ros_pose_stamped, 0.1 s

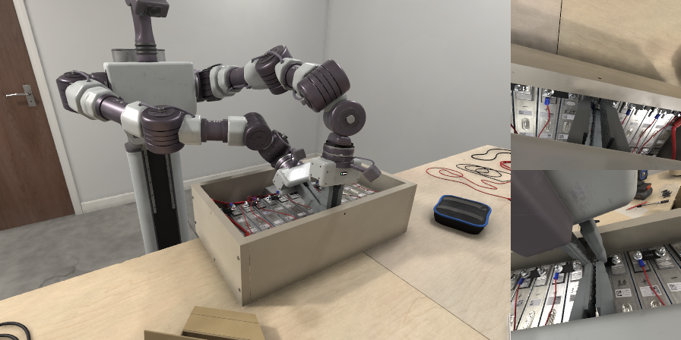R 670 235 107, 87 5 -49, 6 -100 0, 4. L 684 234 104, 6 -12 -99, -1 -99 12, 16. Camera 1075 -174 443, -81 46 -38, 49 87 -1
right_pose: {position: {x: 0.6701, y: 0.2352, z: 0.1075}, orientation: {x: -0.862, y: -0.027, z: -0.506, w: 0.015}}
right_gripper: {position: 0.0042}
left_pose: {position: {x: 0.6838, y: 0.2345, z: 0.1038}, orientation: {x: 0.998, y: -0.003, z: 0.030, w: 0.062}}
left_gripper: {position: 0.0159}

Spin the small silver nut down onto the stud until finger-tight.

right_pose: {position: {x: 0.6705, y: 0.2345, z: 0.1064}, orientation: {x: -0.863, y: -0.026, z: -0.505, w: 0.013}}
right_gripper: {position: 0.0000}
left_pose: {position: {x: 0.6834, y: 0.2356, z: 0.1029}, orientation: {x: 0.995, y: 0.076, z: 0.034, w: 0.060}}
